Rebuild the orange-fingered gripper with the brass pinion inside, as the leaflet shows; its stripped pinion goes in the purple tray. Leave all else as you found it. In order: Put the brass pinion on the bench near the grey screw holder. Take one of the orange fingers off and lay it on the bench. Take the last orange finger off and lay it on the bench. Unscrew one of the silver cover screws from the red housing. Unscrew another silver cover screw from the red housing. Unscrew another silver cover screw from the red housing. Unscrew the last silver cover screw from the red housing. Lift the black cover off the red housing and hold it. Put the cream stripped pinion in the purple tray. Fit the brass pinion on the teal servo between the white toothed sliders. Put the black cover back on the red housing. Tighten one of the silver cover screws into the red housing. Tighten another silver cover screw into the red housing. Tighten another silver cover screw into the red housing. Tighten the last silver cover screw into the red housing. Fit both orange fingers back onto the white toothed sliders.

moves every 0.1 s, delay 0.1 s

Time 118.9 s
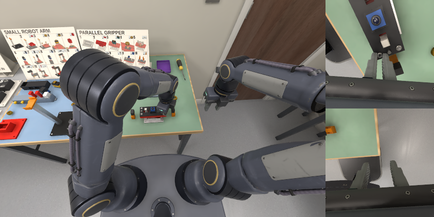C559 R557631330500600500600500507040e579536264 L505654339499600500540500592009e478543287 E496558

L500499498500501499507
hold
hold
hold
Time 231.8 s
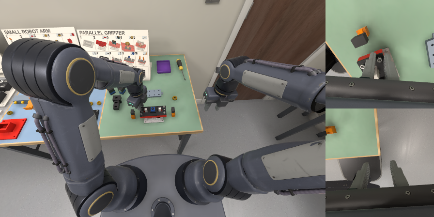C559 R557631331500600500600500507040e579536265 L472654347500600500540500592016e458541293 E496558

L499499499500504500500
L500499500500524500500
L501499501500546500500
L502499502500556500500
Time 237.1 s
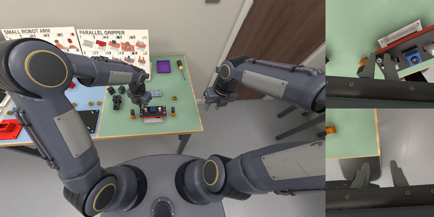C559 R557631330500600500600500507040e579536264 L474654348500600500583500444016e444543297 E496558

L500500498500534500500
hold
L500499499500502500500
hold
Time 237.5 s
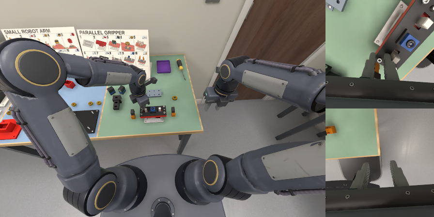C559 R557631330500600500600500507040e579536264 L474654347500600500553500415016e440544299 E496558

hold
L500500499500500500491
hold
hold
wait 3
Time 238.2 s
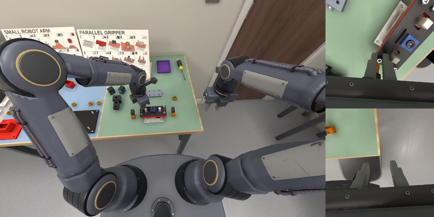C559 R557631330500600500600500507040e579536264 L474654347500600500553500415010e440544299 E496558

L500499499500496499500
L499499500500476499500
L498499500500454500500
L497499500500444500500
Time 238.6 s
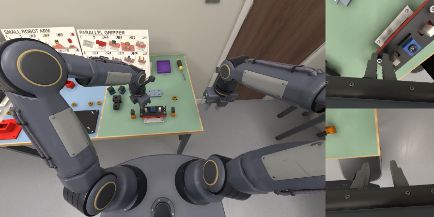C559 R557631330500600500600500507040e579536264 L474654348500600500572500431009e441544298 E496558

L497500500500442500500
L497500499500441500500
L497500498500441500500
L497500498500441500500
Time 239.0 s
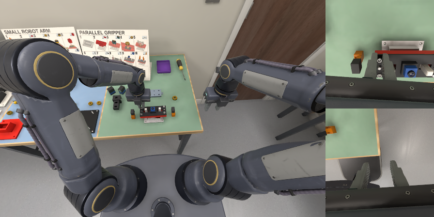C559 R557631330500600500600500507040e579536264 L473654348500600501600500509009e447542296 E496558

L497500497499441500500
L498500496499443500500
L498500496500446500500
L499499497500465500500
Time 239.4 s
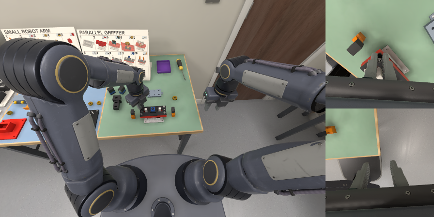C559 R557631330500600500600500507040e579536264 L472654347500600500558500582009e455541294 E496558

L500500498500488500500
hold
hold
L500500499500501500507
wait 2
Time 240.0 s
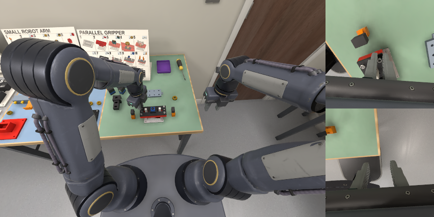C559 R557631330500600500600500507040e579536264 L472654347500600500540500592009e458541292 E496558

hold
hold
hold
L500499499500504500500
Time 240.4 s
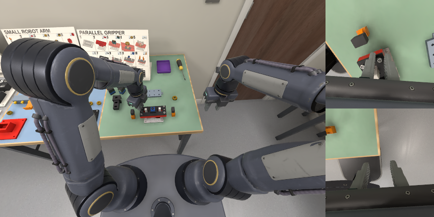C559 R557631330500600500600500507040e579536264 L472654347500600500540500592016e458541292 E496558

L500499500500524500500
L500499502500546500500
L501499502500557500500
L502499501500558500500
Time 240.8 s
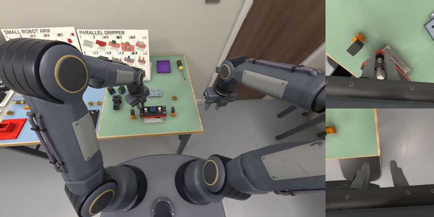C559 R557631331500600500600500507040e579536264 L472654348500600500576500565016e455541294 E496558

L503499500500559500500
L503499500500558500500
L503500499500559500500
L502500498500559500500
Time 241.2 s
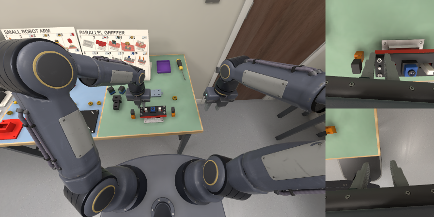C559 R557631330500600500600500507040e579536264 L473654348500600500599500484016e447542296 E496558

L502499497500559500500
L502499497500553500500
L501500498500534500500
L500500499500512500500
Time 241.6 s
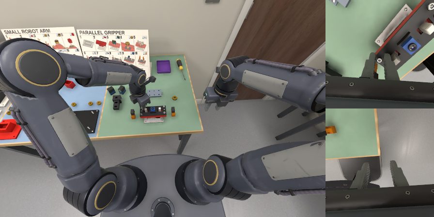C559 R557631330500600500600500507040e579536264 L474654348500600500557500418016e440544298 E496558

hold
hold
L500499499500500500490
hold
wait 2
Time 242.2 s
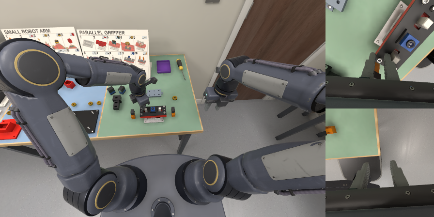C559 R557631330500600500600500507040e579536264 L474654347500600500553500415016e439545299 E496558

hold
hold
L499500500500487500500
L498499501500464500500
L497499501500447500500
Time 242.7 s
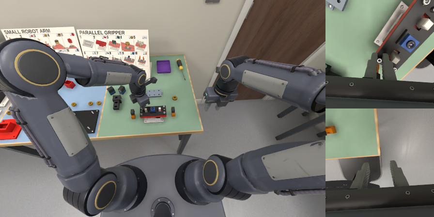C559 R557631330500600500600500507040e579536264 L474654348500600500559500419009e440544299 E496558

L497499500501442500500
L497499500501442500500e519495493
L497500499500442500500
L497500499500442500500
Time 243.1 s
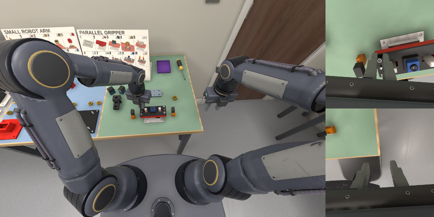C559 R557631330500600500600500507040e579536264 L473654348500600500599500488009e447542296 E496558

L497500498500441500500
L497500497500441500500
L498500497500441500500
L498499497500456500500
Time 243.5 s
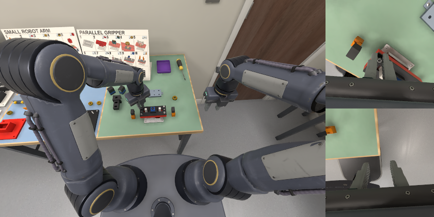C559 R557631331500600500600500507040e579536264 L472654348500600500573500568009e454541294 E496558

L499500498500478500500
hold
hold
L500500499500501500507
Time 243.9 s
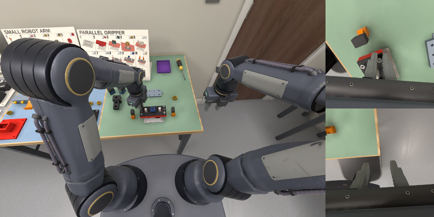C559 R557631331500600500600500507040e579536264 L471654347500600500540500592009e458541292 E496558

hold
hold
hold
hold
hold
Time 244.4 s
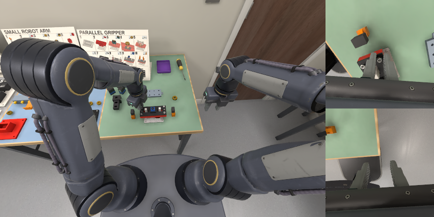C559 R557631331500600500600500507040e579536264 L472654347500600500540500591016e458541292 E496558

L499499500500504500500
L500499501500524500500
L501499501500545500500
L502499501500556500500
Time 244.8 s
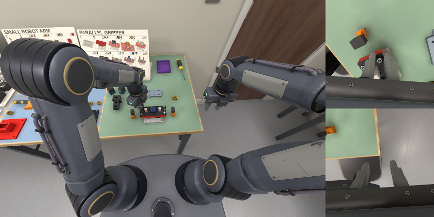C559 R557631331500600500600500507040e579536264 L472654348500600500553500585016e457541293 E496558

L502499501500559500500
L502499500500559500500
L502500499500559500500
L503500499500558499500
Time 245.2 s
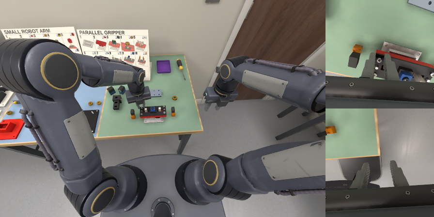C559 R557631331500600500600500507040e579536264 L473654348500600500599500516016e449542296 E496558

L503499498500558499500
L502499498500557500500
L501500497500554500500
L501500498500535500500
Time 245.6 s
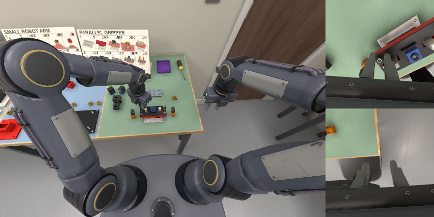C559 R557631330500600500600500507040e579536264 L474654348500600500577500436016e442544298 E496558

hold
hold
hold
L500499499500500500490
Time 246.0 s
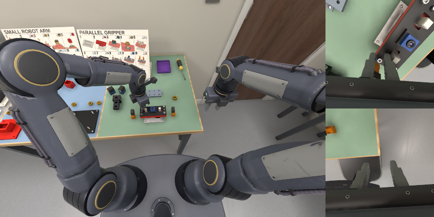C559 R557631330500600500600500507040e579536264 L474654348500600500553500415016e439545299 E496558

hold
hold
hold
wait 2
L499500500501487500500
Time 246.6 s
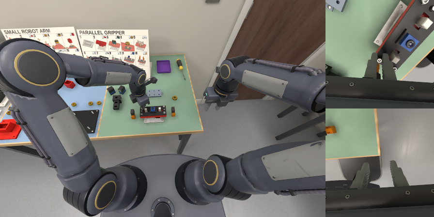C559 R557631331500600500600500507040e579536264 L474654347500600500553500415009e439544299 E496558

L498500500501464500500
L497500501500447500500
L497500500500442500500
L497500500500441500500
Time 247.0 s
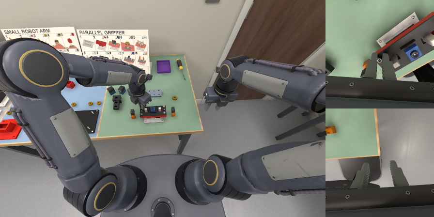C559 R557631331500600500600500507040e579536264 L474654348500600500584500446009e443543298 E496558

L497500499500441500500
L497500498500441500500
L497500498500442500500
L497500497500441500500
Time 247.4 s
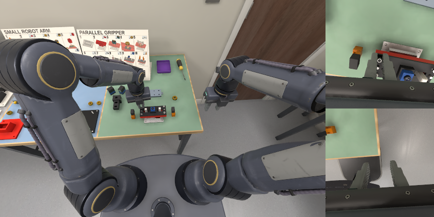C559 R557631331500600500600500507040e579536264 L472654348500600500595500530009e450542295 E496558

L498500497500441500500e523497493
L498500497500454500500
L499500498500479500500
L500500499500494500500
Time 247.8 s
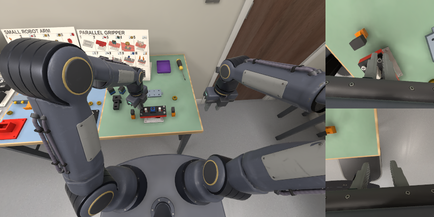C559 R557631331500600500600500507040e579536264 L472654347500600500545500589009e458541293 E496558

hold
hold
L500500499500501500510
L500500499500501500507
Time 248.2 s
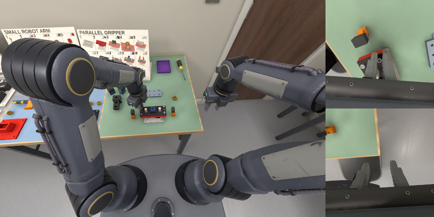C559 R557631331500600500600500507040e579536264 L471654347500600500540500592009e458541292 E496558

hold
hold
hold
hold
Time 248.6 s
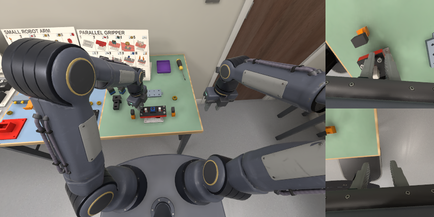C559 R557631331500600500600500507040e579536264 L472654347500600500540500591017e458541292 E496558

L500499500500513500500
L500499501500536500500
L501499501500552500500
L502499501500557499500
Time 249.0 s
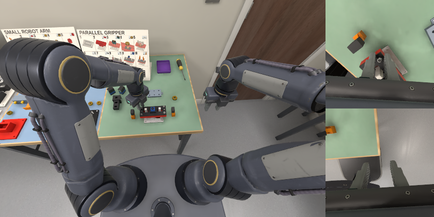C559 R557631331500600500600500507040e579536264 L472654348500600500569500572016e456541293 E496558

L502499500500557499500
L502500500501558500500
L503500499501559500500
L503499498500558500500
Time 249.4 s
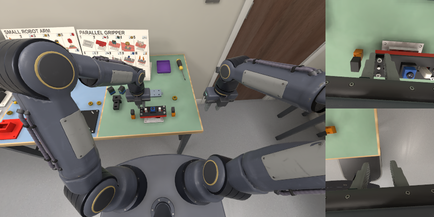C559 R557631330500600500600500507040e579536264 L473654348500600500600500496016e448542296 E496558

L502499498500559500500
L502499498500558500500
L501500497500545500500
L500500498500522500500
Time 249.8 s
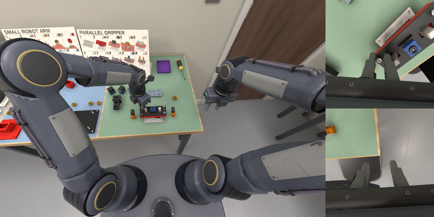C559 R557631330500600500600500507040e579536264 L474654348500600500563500422016e441544298 E496558

L500500499500506500500
hold
hold
hold
L500499499500500500490
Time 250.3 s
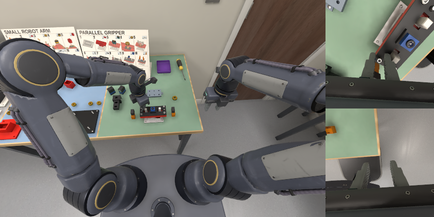C559 R557631330500600500600500507040e579536264 L474654347500600500553500415016e439544299 E496558

hold
hold
hold
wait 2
L499499499501496500500
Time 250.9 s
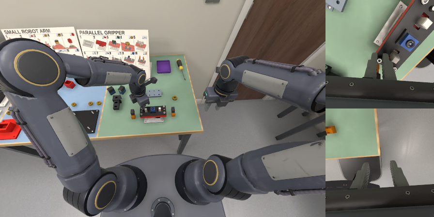C559 R557631330500600500600500507040e579536264 L474654347500600500553500415009e439544299 E496558

L498499500500476500500
L497499501500454500500
L497499500500444500500
L496499500500441500500
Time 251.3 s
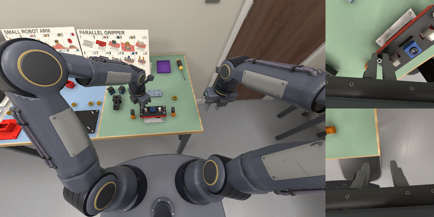C559 R557631330500600500600500507040e579536264 L474654348500600500578500438009e442544298 E496558

L496499499500441500500
L496499499500442500500
L497499498499442500500
L497499497499441500500
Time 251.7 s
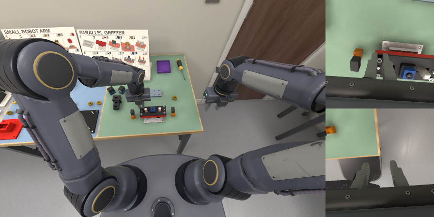C559 R557631330500600500600500507040e579536264 L473654348500600501598500519009e448542295 E496558

L497499497500442500500
L498499497500446500500
L499499497500465500500
hold
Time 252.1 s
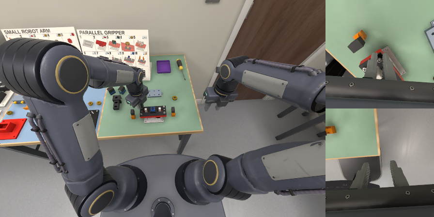C559 R557631330500600500600500507040e579536264 L472654347500600500551500586009e456541293 E496558

hold
L500499499500500500500
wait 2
L500499499500501500507
hold
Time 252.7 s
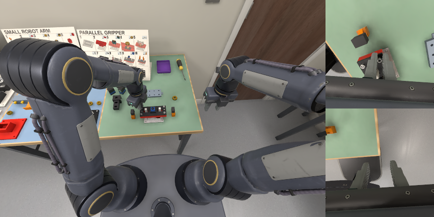C559 R557631330500600500600500507040e579536264 L471654347500600500540500592009e457541292 E496558

L500499499500500500500
hold
L499500500500504500500
L500500500500524500500
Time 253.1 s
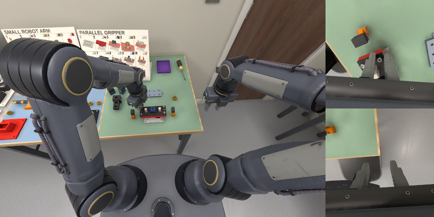C559 R557631330500600500600500507040e579536264 L472654347500600500541500591016e457541292 E496558

L501500501500545500500
L501499501500556500500
L502499501500559500500
L502499500500558500500
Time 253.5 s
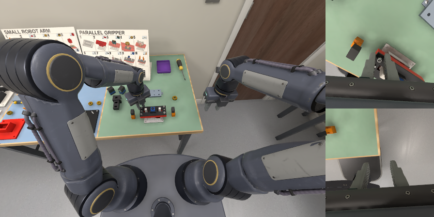C559 R557631331500600500600500507040e579536264 L472654348500600500588500547016e452541294 E496558

L502499499500558500500
L502500499500559500500
L503500498500559500500
L503500498500559500500
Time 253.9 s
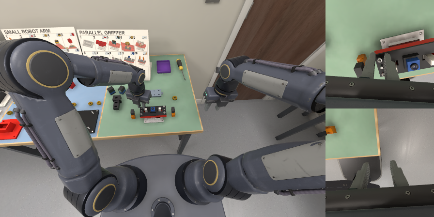C559 R557631331500600500600500507040e579536264 L473654348500600500593500464016e445543297 E496558

L502499497500555500500
L500499498500534500500
L500499499500512500500
hold
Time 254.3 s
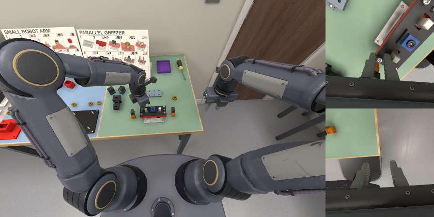C559 R557631330500600500600500507040e579536264 L474654347500600500554500416016e439544299 E496558

L500500499
hold
hold
L500499499500500500490
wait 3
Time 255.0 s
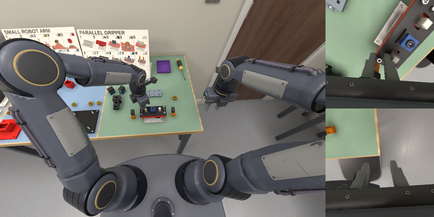C559 R557631330500600500600500507040e579536264 L474654347500600500554500416016e439545299 E496558

L499500499
hold
L499500499500487500500
L498500500500464500500
L497500500500448500500
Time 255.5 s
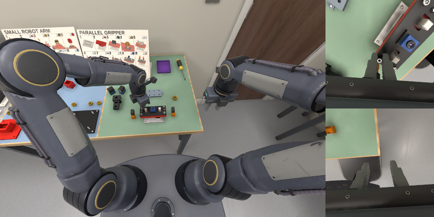C559 R557631331500600500600500507040e579536264 L474654348500600500560500420009e440544299 E496558

L496500500500442500500
L496500499500442500500e519495494
L496500499500441500500
L496500498500441500500
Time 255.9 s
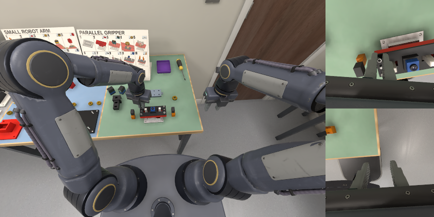C559 R557631330500600500600500507040e579536264 L473654348500600500599500488009e446542296 E496558

L496500497500442500500
L497500497500443500500
L498500497500442500500
L498499497500454500500
